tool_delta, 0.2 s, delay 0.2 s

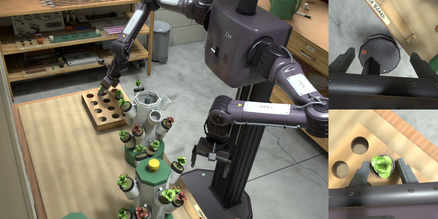R -233 1070 1484, -44 88 16, 34 0 94, 55. L 239 949 875, 0 100 0, -94 0 34, 110. Base. Camera 1138, 5 62 78, 100 -8 0

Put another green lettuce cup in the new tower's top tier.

R500500500500500500493 L500500500 B500500500
